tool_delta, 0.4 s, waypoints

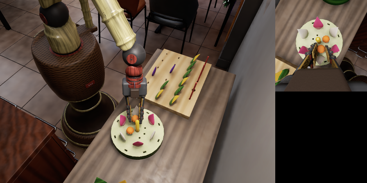R -18 728 414, 0 93 -37, -100 -1 -3, 29. Base. Camera 1640, -1 80 60, 100 1 0

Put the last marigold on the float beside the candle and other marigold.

R495500510502501500499 B500500500
